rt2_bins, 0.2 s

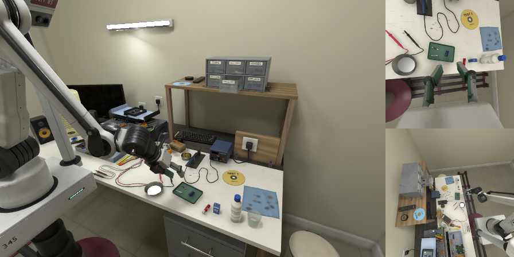R 522 298 172, 25 48 -84, 94 9 33, 38. Camera 841 -200 664, -39 81 -43, 91 42 -2

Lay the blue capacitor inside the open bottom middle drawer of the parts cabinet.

0 135 139 103 134 158 91 183
